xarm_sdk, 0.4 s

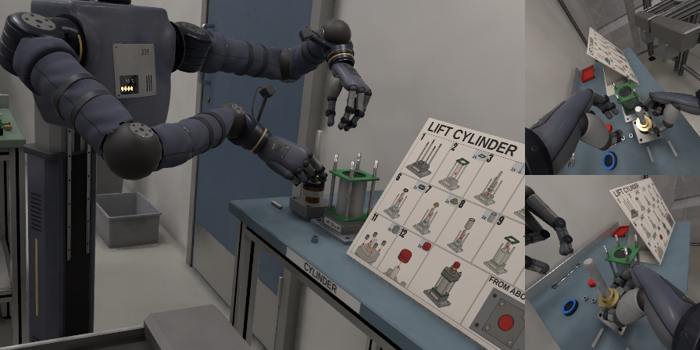R 483 185 96, 20 76 -61, 97 -25 0, 23, tips 15 20 124, 15 73 126, 6 45 63, -10 43 56, -22 41 51. L 498 249 208, -7 -21 -98, -93 37 -2, 28, tips 15 -25 124, 24 -68 125, 6 -68 125, -10 -41 65, -21 -39 59. Base. Camera 1055 -956 427, -51 82 -26, 84 54 9
right.set_servo_cartesian([483.5, 185.3, 95.6, -179.7, -52.1, 75.2])
right.set_gripper_position(207)
right.move_thumb(14.6, 20.4, 124.3)
right.move_index(15.1, 72.7, 125.5)
right.move_middle(6.1, 44.6, 62.7)
right.move_ring(-10.4, 42.8, 55.8)
right.move_little(-21.9, 41.5, 50.6)
left.set_servo_cartesian([497.6, 248.7, 207.8, -179.1, -12.8, -111.9])
left.set_gripper_position(250)
left.move_thumb(14.7, -24.9, 124.1)
left.move_index(24.2, -68.0, 125.0)
left.move_middle(6.0, -68.2, 125.2)
left.move_ring(-9.7, -40.6, 65.4)
left.move_little(-20.9, -39.2, 59.4)
base.move(0.0, 0.0, 0.0)

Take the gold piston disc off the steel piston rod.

right.set_servo_cartesian([482.6, 186.3, 132.2, -179.9, -52.1, 75.3])
right.set_gripper_position(73)
right.move_thumb(15.9, 32.4, 122.1)
right.move_index(16.8, 59.1, 122.6)
right.move_middle(6.1, 44.7, 62.7)
right.move_ring(-10.6, 43.1, 55.6)
right.move_little(-21.5, 41.5, 50.5)
left.set_servo_cartesian([513.6, 322.7, 205.3, -179.7, -28.6, -101.0])
left.set_gripper_position(249)
left.move_thumb(14.8, -24.5, 124.2)
left.move_middle(6.0, -68.6, 125.2)
left.move_ring(-9.8, -40.2, 66.1)
left.move_little(-21.3, -39.2, 58.7)
base.move(-0.1, 0.0, 0.0)
